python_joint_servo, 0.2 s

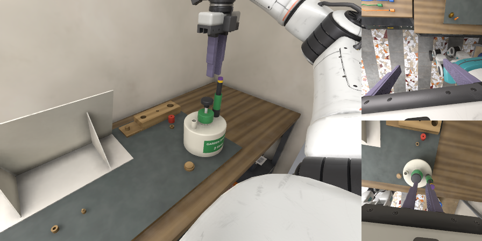R joints 150 71 -127 70 99 -115 5, 387 -571 308, 0 0 -100, -17 -99 0, 24. L joints 20 120 26 117 -39 112 -140, 230 340 371, 0 0 -100, 0 -100 0, 128. Torso joints 378. Base. Head -51 35. Camera 124 -69 504, 51 -64 -57, -78 -62 0
right.servo_j([2.618, 1.239, -2.224, 1.227, 1.735, -2.003, 0.085])
right.gripper.move(0.024)
left.servo_j([0.342, 2.103, 0.459, 2.040, -0.675, 1.952, -2.451])
left.gripper.move(0.128)
torso.move(0.378)
base.move(0.000, 0.000, 0.000)
head.move(-0.899, 0.611)

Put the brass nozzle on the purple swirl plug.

right.servo_j([2.565, 1.233, -2.178, 1.388, 1.800, -1.961, 0.132])
right.gripper.move(0.043)
left.servo_j([0.343, 2.102, 0.458, 2.040, -0.675, 1.952, -2.451])
